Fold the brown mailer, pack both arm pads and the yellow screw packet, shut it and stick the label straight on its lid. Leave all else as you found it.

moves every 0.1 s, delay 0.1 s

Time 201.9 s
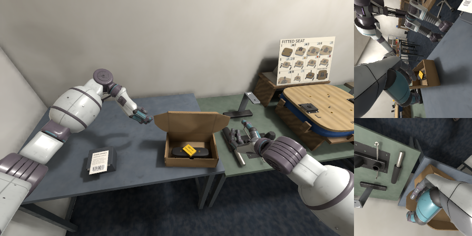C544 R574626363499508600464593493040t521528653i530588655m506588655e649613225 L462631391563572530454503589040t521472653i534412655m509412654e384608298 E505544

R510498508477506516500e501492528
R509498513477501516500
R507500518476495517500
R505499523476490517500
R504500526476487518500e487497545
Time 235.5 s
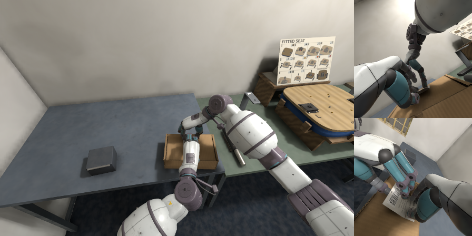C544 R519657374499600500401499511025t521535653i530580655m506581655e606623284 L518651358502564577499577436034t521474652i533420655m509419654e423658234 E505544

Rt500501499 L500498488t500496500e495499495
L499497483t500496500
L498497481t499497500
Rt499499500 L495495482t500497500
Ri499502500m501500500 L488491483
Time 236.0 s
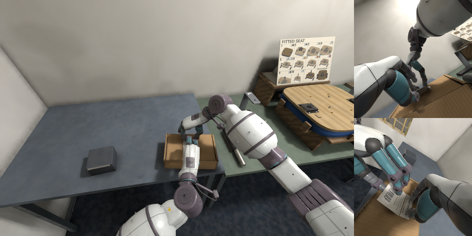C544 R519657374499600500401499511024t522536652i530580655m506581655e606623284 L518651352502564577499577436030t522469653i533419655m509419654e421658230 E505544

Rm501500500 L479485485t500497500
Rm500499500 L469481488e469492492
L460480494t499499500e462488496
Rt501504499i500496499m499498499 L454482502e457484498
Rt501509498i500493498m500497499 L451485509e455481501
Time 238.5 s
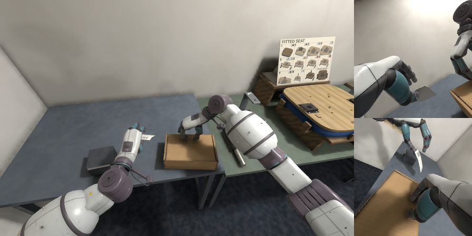C544 R519657374499600500401499511026t521534653i529581655m506581655e606623284 L461634359502564577498577436028t522467653i533419655m509419654e370631228 E505544

hold
hold
Rm501499500
Rt500497500
R501503500 L502500500i500503499m500501500
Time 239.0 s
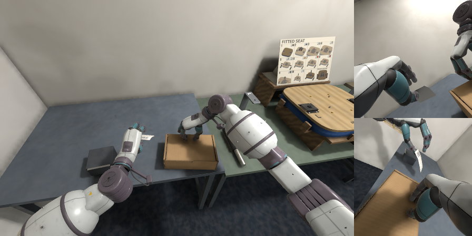C544 R519657374500600500401500511025t521535654i530580655m506582655e606623284 L461634359502564577498577436028t521467653i533419655m509419654e370631228 E505544

R502496499 L514499500i500506499m500504500
R504488498500501500500 L527498501i500506500
R510483499t500501500 L535498501m500505500e528520513
R518484499 L537498501500501500500i500504500m500505500
R528488499t500502500 L537499500i500505500m500505500
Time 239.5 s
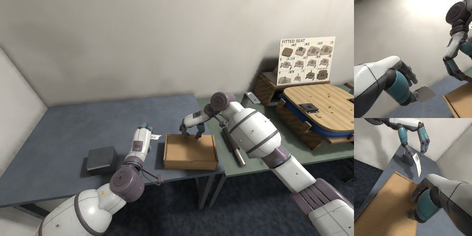C544 R522652374500600500401500512027t521533654i530580655m506581655e608622284 L472633359502564577498577436022t521467653i533426655m509424654e377637231 E505544

R535491499 L537500500i500505500m500505500
R539491500 L538500501i500505500m500505500e533518513
R540490501 L539501501i500506500m500505500e533516513
R540492501 L539503501m500505500e535516511
R538492500 L540504501t501498500i500501499m499500500e537516509
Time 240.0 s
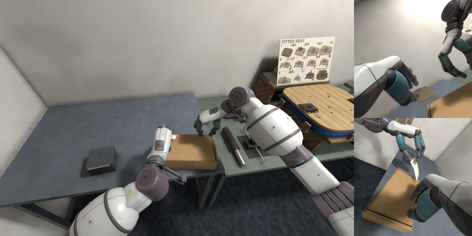C544 R541647374500600501401500512025t521535654i530580655m506581655e618618280 L492634360502564577497577436014t521467653i534434655m509432654e395647237 E505544

R524495500 L540504501t501494499i500501499m499500499e537515510
R510498501 L540503501t501491498i499502498m499501498
L540504501t501491498m500503498
R499500500 L537503502t500493499i499503499m500503499e534508508
L525502500
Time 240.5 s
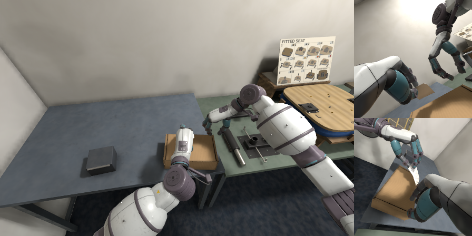C544 R550645374500600500401500512025t521535654i530580655m506581655e623615277 L513635360502564577498577436002t522458651i533437653m509435652e416655242 E505544

Lm500502500
Lt500498500i500502500m500502500
Lt500497500i500503500m500502500
Lm500502500
Lt500496499i500503499m500503499
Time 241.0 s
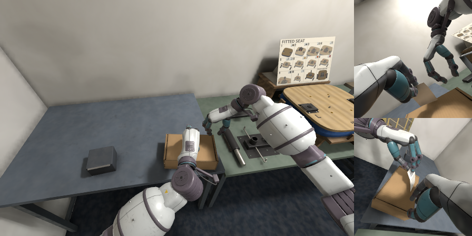C544 R550645374500600500401500512025t521535654i530580655m506581655e623615277 L517636361502564577498577436000t522456652i533439654m509437653e421656243 E505544

L501505500t500495498i500504499m500504499
R500500500 L500513500
L500519498499501500500
L499519496t500494499
L500519494499500500500t501493499
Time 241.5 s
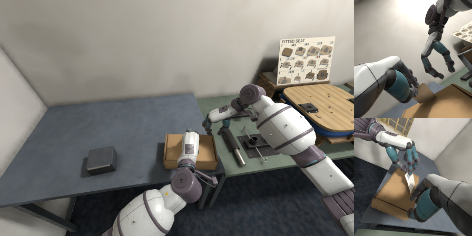C544 R550645374500600500401500512025t521535654i530580655m506581655e623615277 L517641360503565576497576435000t522457652i534441654m509438653e421656241 E505544

L500519493498500500500e498501493
L500516494498500500500t501493498i499503499e497501495
L499515494498500500500m499504499e498500494
L500513495498500500500i498504499e499500494
L500512495498500500500e500500495
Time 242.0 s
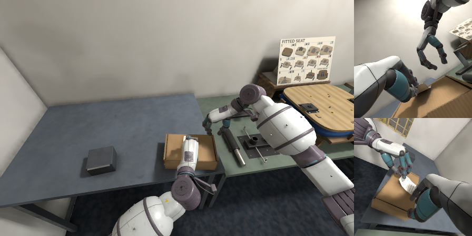C544 R550645374500600500401500512025t521535654i530580655m506581655e623615277 L517650356503567574497574433000t522456652i534440654m509438654e419656237 E505544

L500512495497500500500e500500495
L500511496e500500496
L500507498499500500500t501491498
L500505499
L500501500
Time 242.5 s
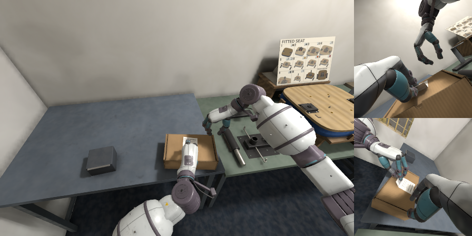C544 R550645374500600500401500512025t521535654i530580655m506581655e623615277 L517655355503569572497572431000t522456652i533441654m508439654e419657235 E505544

hold
hold
R483502496 L501501500499498498500
R466503493 L502501500499496497500
R457503491 L503502500500496496500
R458502491500501500500 L502502500500496497500
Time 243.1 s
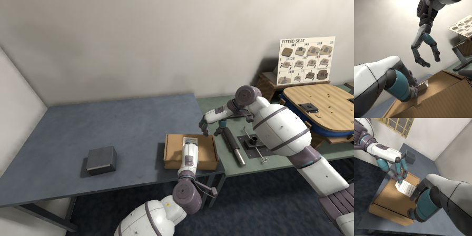C544 R543646372500600500401500512025t521535654i530580655m506581655e620617278 L517655355502570572500572430000t522456653i533441654m508439654e421657234 E505544

R460504491 L502502500500498498500
R465506491 L502501501500499499500
R474508492 L501501501
R482511493
R489512494
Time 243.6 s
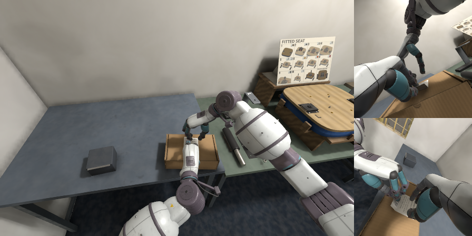C544 R524648368500600500401500513025t521535654i530580655m506581655e613621281 L518656355502569572505572431000t522456653i533441654m508438654e424658232 E505544

R492512494
R496508496
hold
hold
hold
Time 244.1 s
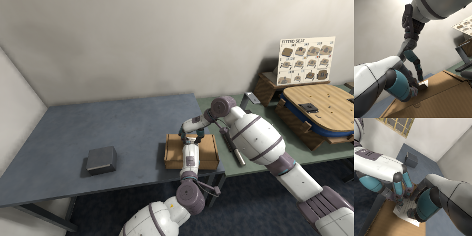C544 R520653365500600500401500513025t521535654i530580655m506581655e611624279 L518656354502569572505572431000t522456653i533441654m508438654e424658232 E505544

R501504503
R502507506
R501508506
R500507504
R500506502
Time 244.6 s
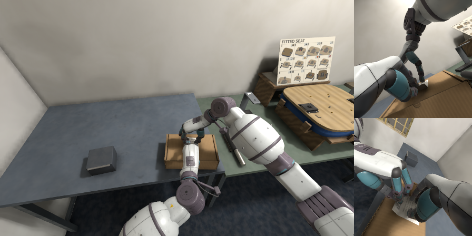C544 R520655367500600500401500513025t521535654i530580655m506581655e610624279 L518656354502569572505572431000t522456653i533441654m508438654e424658232 E505544

R501506501
R501505500
R500505500
R500505500
hold
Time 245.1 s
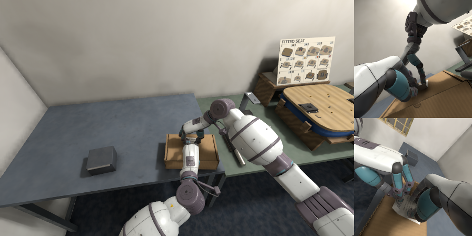C544 R520657368499600500401499513025t521535654i530580655m506580654e610625279 L518656355502569572505572431000t522456653i533441654m508438654e424658233 E505544

Ri499502500
Lt503492498m500505498
Rt500501499 Lt502494498i500502499m500504498
Lt501498500i500501500m500501500
Rm500501501 Lt499500500i500499500m499500500
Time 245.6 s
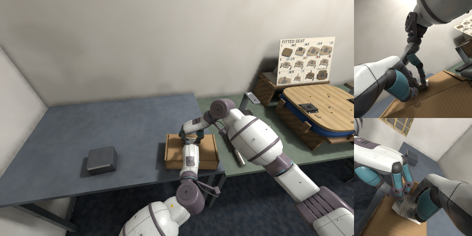C544 R520657368500600500401499513025t521535653i529580654m506580654e610625279 L518656355502569572505572431000t522456653i533441654m509438654e424658233 E505544

Lt500500499m500499500
Rm499502501 Lt501501500i500498501m500499500
Ri501501501 Lt501501500m500498500
Rt500502500i501500500m500499500 Lt501503500i500497500m500496500
Rt501506499i500497499m500498499 Lt502507500i500491500m500491500
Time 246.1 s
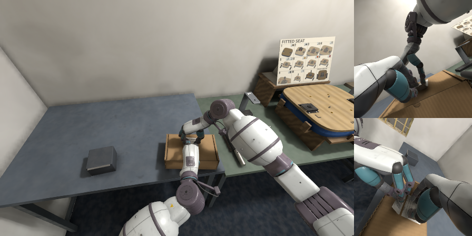C544 R520658368500600500401500513024t521535653i529581654m505580654e610625279 L518656355502569572505572431000t520458653i533439655m509437655e424658232 E505544

Rt501509498i500494498m500497499 Lt502508500m500490500
Rt501508498i500495499 Lt502507501i501488501m500492500
Rt500497501i500503501m500502501 Lt502506501i501493500
Rt499492502m500504501 Lt503506501
Rt499490503i500506502m500505502
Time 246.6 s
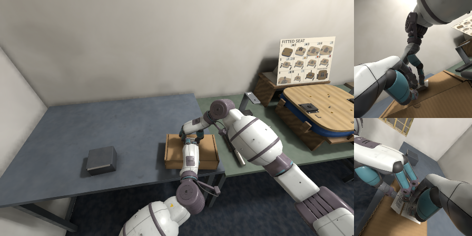C544 R520658368500600500401500513014t522542651i530575653m505577653e610625279 L518656355502569572505572431018t520464653i534427655m509425654e424658232 E505544

Rt499491502i500505501 L500500499i500499500
Ri500504501 L501500498
Rt499493501i500503501m501502501 L501500496t502505501
L501499494
Rt499494501 L500499492
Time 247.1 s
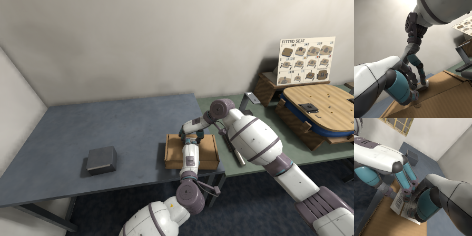C544 R520657367500600500401500513025t522535653i530581655m506581654e610625279 L518656354502569572505572431020t522465653i534425654m509425654e424658232 E505544

L500499490
Rt498497500 L500499490t499503501
Rt497499500m499501500 L500499490
Rt497500500 L500499490t498502501e496500496
Rt497501500i500501500 L500499491t497502500
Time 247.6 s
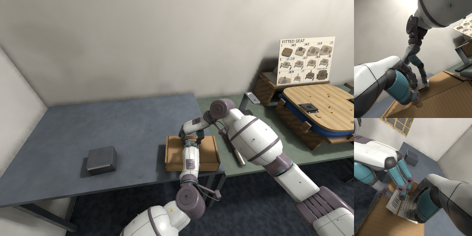C544 R520657367500600500401500513030t522531654i530582655m506582655e610625279 L518655351502569572505572431021t524467654i534425654m509425654e424658229 E505544

Rt497502500 L500499494t497501500
Rt497503500m500500501 Lt498500500
Rt497503499i500500499m500499500 Lt500497499
Rt497504499i500499500 Lt500496499
Ri500499500m500499500
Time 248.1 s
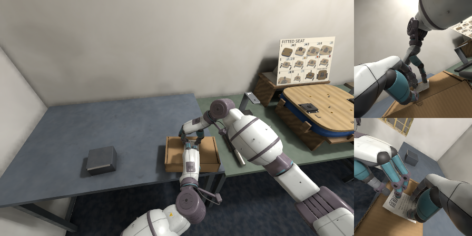C544 R520657367500600500401500513029t521532654i530582655m506582655e610625279 L518655348502569572505572431022t521467654i534425654m509425654e423658228 E505544

Rt498504499i500499500 Lt500498500
Rm500499500 L500500499t500498500
Ri500499500 L500500496t500498500
L500499492t500497500
Rt500502500 L500497491t500497500
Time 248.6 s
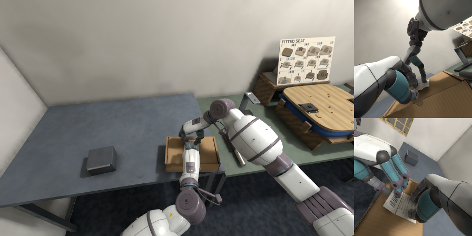C544 R520657367500600500401500513025t520535653i530581655m506581654e610625279 L518654347502569572505572431018t521463653i534425654m509425654e423658228 E505544

Ri500499500 L500497493t500497500
Rt501502500 L500499497
hold
Rt502501500
hold
L490494498
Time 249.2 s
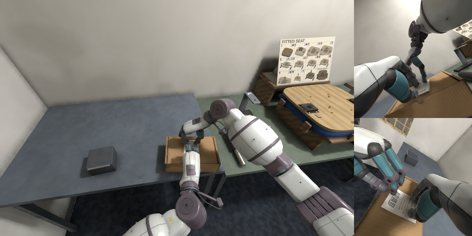C544 R520657367500600500401500513024t520536653i530581655m506581654e610625279 L518653344502569572505572431014t521459653i534425654m509425654e422658225 E505544

Rt502501500 L474481495e476493497
R500500498500499500500t502501500 L460473496e463489497
R500494496500498500500 L453474500501500501500e456486499
R500490492500497500500t501499500 L449480505e452483500
R501489487t500499500 L446484510502501502500e448478501
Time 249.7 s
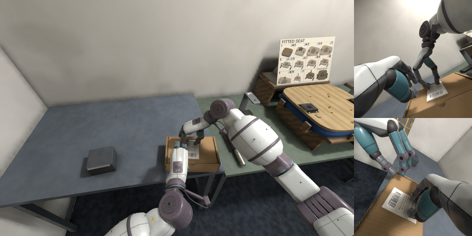C544 R520657367499600500401499511023t522537653i530580655m506581655e610625279 L503644343502569572505572431014t521459653i534425654m509425654e409654224 E505544

R501493481 L444487514503501502500e445474502
R500497476 L443489516503501502500e445470502
R499498476 L443489517503501502500e446466501
R500501478 L443489517503501503500e448462499
R500504482i500501500 L455492513502500502500e461469499
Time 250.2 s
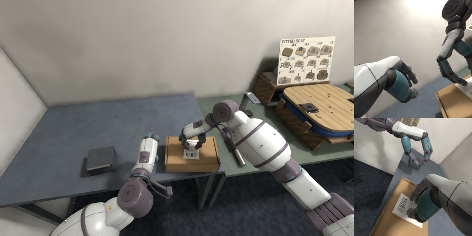C544 R520653357500600500400500510024t522536653i530580655m506581655e615625274 L474636350502566575501575434014t521459653i534425654m509425654e380639225 E505544

R500506485 L478496506
R500508489 L496500501
R501508495
R501508499 L501500500
R500509500
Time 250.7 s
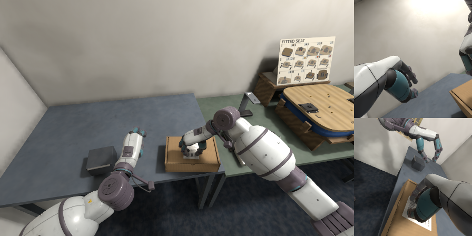C544 R520655350500600500400500510025t522536653i530581655m506581655e617627269 L462634354501564576500576436014t521459653i534425654m509425654e369631225 E505544

R499507500
hold
R500502503
R500502510t499500500
R501502516
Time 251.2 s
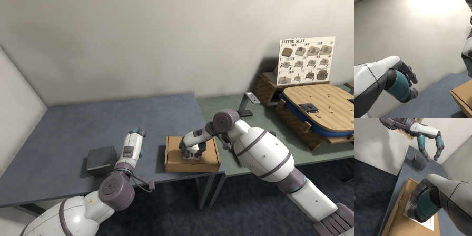C544 R520658350500600500400500510025t522535653i530581655m506580654e617627268 L462634354501564576500576436014t521459653i534425654m509425654e370631225 E505544

R501502518
R500502518m500501500
R500502519t498499500i500499500
R501502520
R501502520
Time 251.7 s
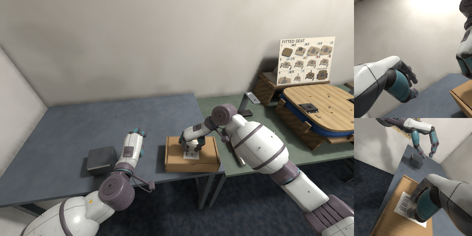C544 R520658359500600500400500510024t522536653i530581655m506581654e613626274 L462634354501564576500576436014t521459653i534425654m509425654e370631225 E505544

R501501520t497499500
R500498517i500501500
R500492513
R501483507
R508478500t501500500
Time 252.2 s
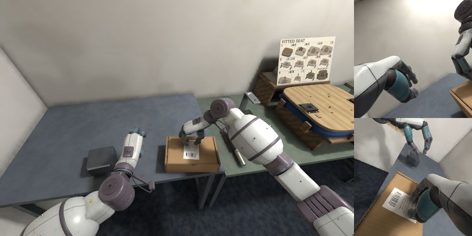C544 R520656367500600499400500510025t520535653i530580655m506581654e610624280 L462634353501565576500576435014t521459653i534425654m509425654e370631225 E505544

R520477494
R534478490
R545478486t501500500
R553478483
R555477482
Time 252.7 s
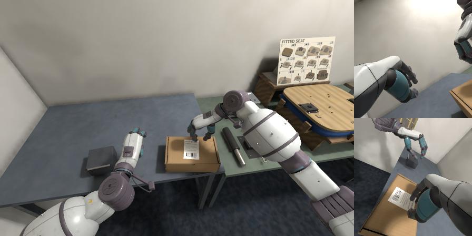C544 R533644364500600501400500510025t521535653i530581655m506581654e620619276 L462634353501564576500576436014t521459653i534425654m509425654e370631225 E505544

R554477482
R554477483
R554478483
R555478483
R543483486
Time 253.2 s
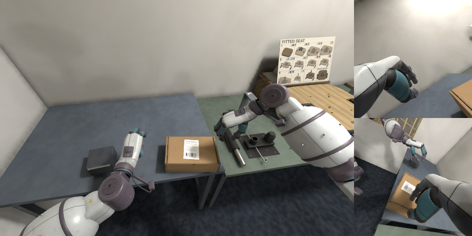C544 R562632355499600501400499510025t521535653i530581655m506581654e639610263 L462634353501564576500576436014t521459653i534425654m509425654e370631225 E505544

R521491493
R504499499
hold
hold
hold
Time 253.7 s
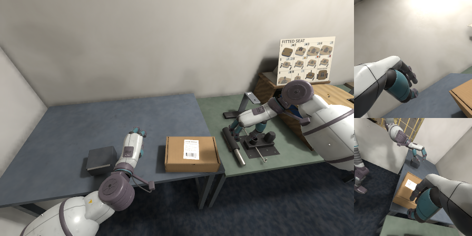C544 R573627351499600500400499510025t521535653i530581655m506581654e646605257 L462634353501564576500576436014t521459653i534425654m509425654e370631225 E505544

R501500499
R501501498 L501499499
hold
hold
hold
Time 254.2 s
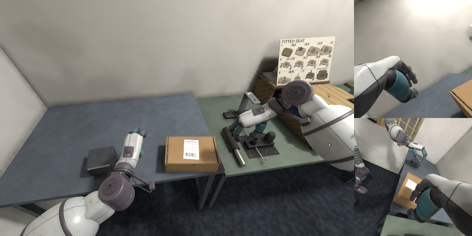C544 R573628351500600500400500510025t521535653i530581655m506581654e646605257 L462634353501564576500576436014t521459653i534425654m509425654e370631225 E505544

hold
hold
hold
hold
hold
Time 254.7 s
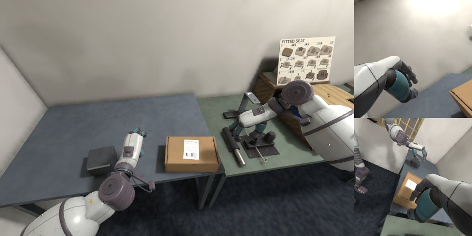C544 R573628351500600500400500510025t521535653i530581655m506581654e646605257 L462634353501564576500576436014t521459653i534425654m509425654e370631225 E505544

hold
hold
hold
hold
hold
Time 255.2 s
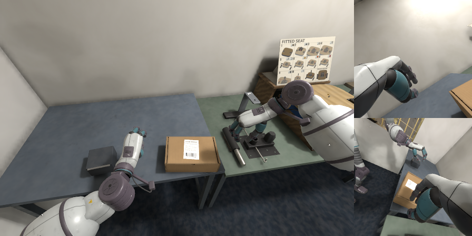C544 R573628351500600500400500510025t521535653i530581655m506581654e646605257 L462634353501564576500576436014t521459653i534425654m509425654e370631225 E505544

done
